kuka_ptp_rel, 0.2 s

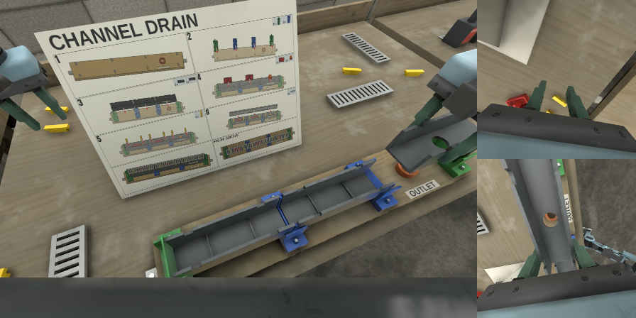R joints 150 66 -106 121 -75 93 -57, 423 -314 146, 0 -1 -100, -93 -36 0, 56. L joints 121 65 -80 100 92 -97 -111, 511 385 108, 3 -2 -100, -55 83 -4, 40. Torso joints 348. Base. Head 0 56. Camera 205 0 417, 56 0 -83, 0 -100 0

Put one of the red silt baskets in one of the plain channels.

R: PTP_REL {A1 0.31, A2 -0.01, A3 0.20, A4 -0.05, A5 0.25, A6 0.28, A7 0.01}
R: GRIP(47.6)
L: PTP_REL {A1 0.82, A2 -7.38, A3 -1.95, A4 -12.07, A5 -1.47, A6 0.34, A7 3.11}
L: GRIP(34.6)
SET_torso({t1 -2.3})
